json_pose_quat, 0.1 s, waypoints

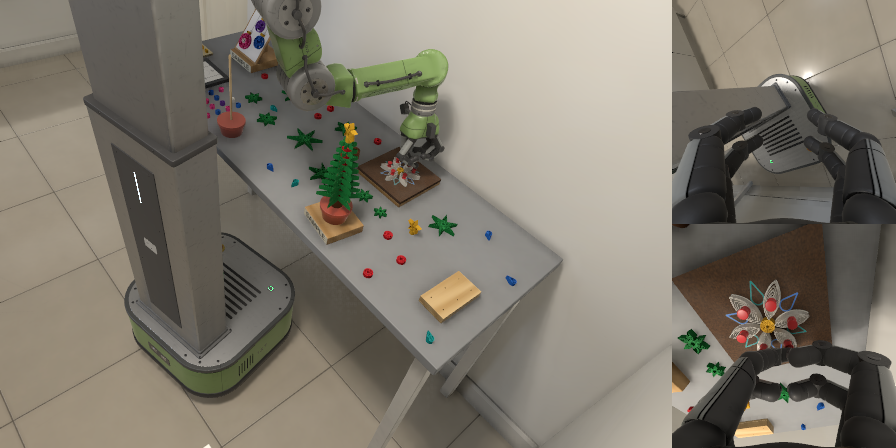R 362 -394 840, -7 -17 -98, 89 -45 1, 0, tips 0 6 144, 18 11 108, -18 11 108, -18 -11 108. L -30 274 599, -33 -26 -91, 54 74 -41, 50, tips 18 33 147, 18 -33 147, -18 -33 147, -18 33 147. Base. Camera -597 -743 1630, 60 34 -73, 61 -78 13
{"right": {"position": [0.362, -0.394, 0.840], "rotation": [0.053, 0.849, 0.520, -0.074], "gripper": 0.000, "thumb": [0.000, 0.006, 0.144], "index": [0.018, 0.011, 0.108], "middle": [-0.018, 0.011, 0.108], "ring": [-0.018, -0.011, 0.108]}, "left": {"position": [-0.030, 0.274, 0.599], "rotation": [0.118, -0.316, -0.924, 0.180], "gripper": 0.050, "thumb": [0.018, 0.033, 0.147], "index": [0.018, -0.033, 0.147], "middle": [-0.018, -0.033, 0.147], "ring": [-0.018, 0.033, 0.147]}, "base": [0.000, 0.000, 0.000]}

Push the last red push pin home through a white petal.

{"right": {"position": [0.358, -0.393, 0.831], "rotation": [0.048, 0.848, 0.522, -0.076], "thumb": [0.001, -0.004, 0.148], "index": [0.018, 0.012, 0.109], "middle": [-0.018, 0.012, 0.108]}, "left": {"position": [-0.030, 0.273, 0.600], "rotation": [0.118, -0.312, -0.925, 0.181], "gripper": 0.049}, "base": [0.000, 0.001, 0.000]}
